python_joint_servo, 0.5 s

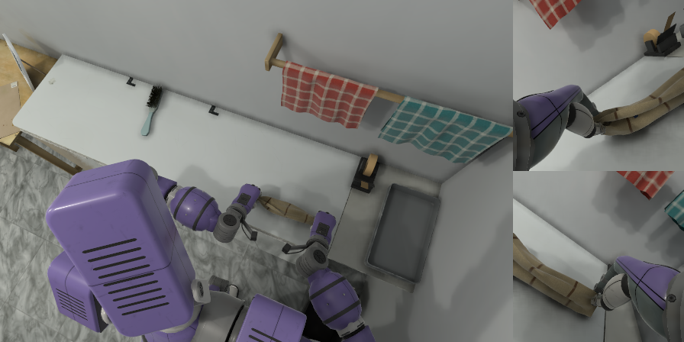R joints 18 55 -39 127 -9 -58 68, 411 -212 858, 27 -1 -96, 96 -1 27, 0, tips 15 39 125, 21 52 126, 4 48 125, -13 47 122. L joints 73 29 -103 119 -6 -90 101, 411 22 857, 28 -1 -96, -96 1 -28, 0, tips 15 -40 125, 21 -53 126, 4 -48 126, -13 -47 122. Torso joints 484. Base. Camera 144 -190 1965, 30 21 -93, 39 -92 -8
right.servo_j([0.318, 0.953, -0.677, 2.220, -0.157, -1.020, 1.185])
right.gripper.move(0.000)
right.move_thumb(0.015, 0.039, 0.125)
right.move_index(0.021, 0.052, 0.126)
right.move_middle(0.004, 0.048, 0.125)
right.move_ring(-0.013, 0.047, 0.122)
left.servo_j([1.266, 0.514, -1.802, 2.082, -0.111, -1.569, 1.771])
left.gripper.move(0.000)
left.move_thumb(0.015, -0.040, 0.125)
left.move_index(0.021, -0.053, 0.126)
left.move_middle(0.004, -0.048, 0.126)
left.move_ring(-0.013, -0.047, 0.122)
torso.move(0.484)
base.move(0.000, 0.000, 0.000)

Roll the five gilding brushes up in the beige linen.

right.servo_j([0.321, 0.952, -0.676, 2.219, -0.153, -1.021, 1.183])
right.move_thumb(0.017, 0.056, 0.118)
right.move_index(0.020, 0.040, 0.121)
right.move_middle(0.004, 0.044, 0.123)
left.servo_j([1.268, 0.516, -1.799, 2.078, -0.108, -1.562, 1.769])
left.move_thumb(0.016, -0.057, 0.119)
left.move_index(0.020, -0.042, 0.122)
left.move_middle(0.005, -0.042, 0.123)
